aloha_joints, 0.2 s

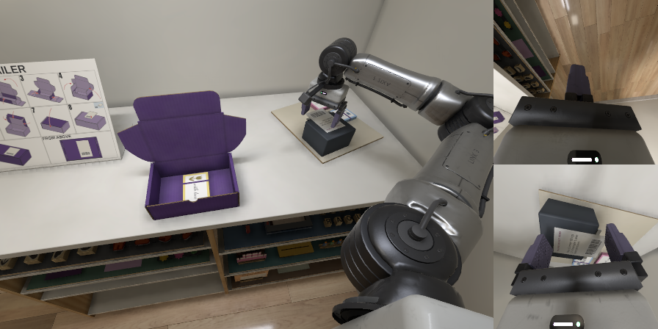R joints 89 125 -80 107 -86 98 -86, 147 -686 128, 0 0 -100, 93 -36 0, 90. L joints 113 32 -104 113 -73 81 -101, 450 101 153, 0 0 -100, -3 100 0, 0. Torso joints 365. Base. Head -72 48. Camera 184 -75 533, 21 -64 -74, -95 -31 0
[1.977, 0.566, -1.823, 1.975, -1.265, 1.413, -1.765, 0.00, 1.553, 2.184, -1.398, 1.867, -1.508, 1.715, -1.509, 0.95, 0.365, 0.000, 0.000, 0.000, -1.254, 0.836]

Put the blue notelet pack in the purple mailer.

[1.977, 0.565, -1.824, 1.975, -1.265, 1.413, -1.765, 0.00, 1.523, 2.169, -1.395, 1.679, -1.529, 1.703, -1.545, 0.95, 0.363, 0.000, 0.000, 0.000, -1.253, 0.836]
